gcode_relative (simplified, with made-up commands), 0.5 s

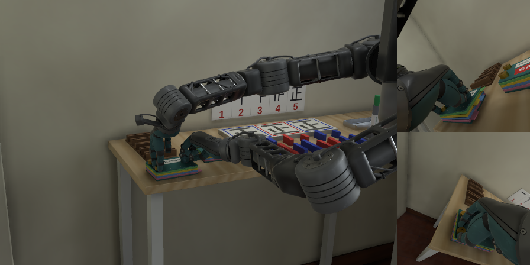R 671 -75 40, 1 1 -100, 24 -97 -1, 11, tips 15 32 124, 24 59 124, 6 59 124, -10 43 56. L 593 -129 37, 58 -35 -74, -63 38 -67, 0, tips 15 -49 122, 25 -50 126, 7 -51 126, -10 -41 62. Base. Camera 578 1203 541, -1 -95 -30, -100 1 2

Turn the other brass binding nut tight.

T1 G91 G1 X0.1 Y0.0 Z2.1 A-0.2 B0.0 C14.2 S26.9
T1 M100 (thumb) -0.9 -16.6 2.9
T1 M100 (index) 1.1 13.2 2.1
T1 M100 (middle) 0.0 11.9 1.4
T1 M100 (ring) 0.0 -0.7 3.2
